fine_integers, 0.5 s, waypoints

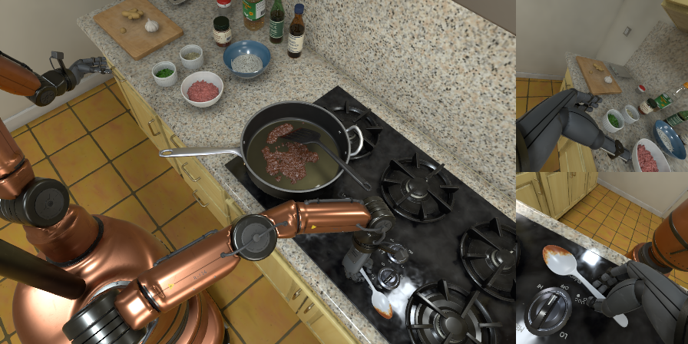R 568 -420 18, 29 -40 -87, -92 12 -36, 16, tips 13 25 104, 20 53 106, 5 53 105, -8 34 55. L 368 510 212, 92 -26 -30, -17 -94 31, 81, tips 13 10 103, 18 -89 104, 3 -89 105, -11 -90 102. Camera 214 -404 962, 31 38 -87, 76 -65 -1
56810,-42031,1829,19016,-23266,7933,1574,1293,2475,10439,1984,5311,10573,528,5305,10502,-841,3385,5534,36844,50996,21151,22772,610,16032,8060,1260,1027,10332,1775,-8898,10428,334,-8947,10526,-1057,-9014,10208

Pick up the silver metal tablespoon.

56822,-42019,1393,19022,-23266,7936,546,1285,2665,10434,1998,4944,10519,527,4422,10564,-856,3385,5510,36883,51045,21139,22740,493,15983,8060,1259,1026,10333,1776,-8897,10428,334,-8946,10527,-1057,-9015,10208
